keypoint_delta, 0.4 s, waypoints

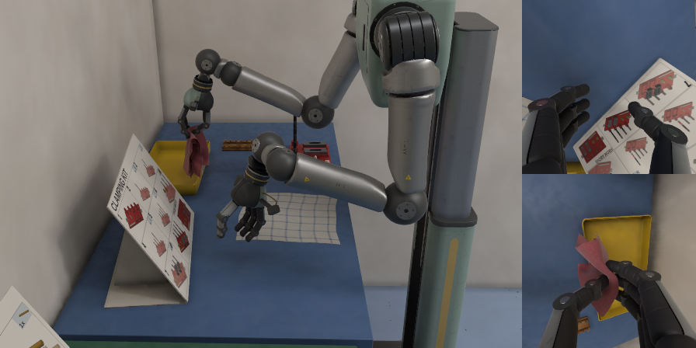R -232 678 1727, -29 96 2, -96 -29 5, 1, tips 0 -8 143, 23 4 145, 0 11 147, -23 5 145. L -81 752 1242, -38 92 -6, -70 -33 -63, 55, tips 0 37 145, 23 -36 146, 0 -36 146, -23 -36 147. Base. Camera 1699, -1 43 90, 100 2 0

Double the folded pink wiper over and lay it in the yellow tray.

R410604504514502500522507499t500505498i500500500m500493497r500499499 L500500500496499498502502503t500500500i500499500m500499499r500500500 B500500500
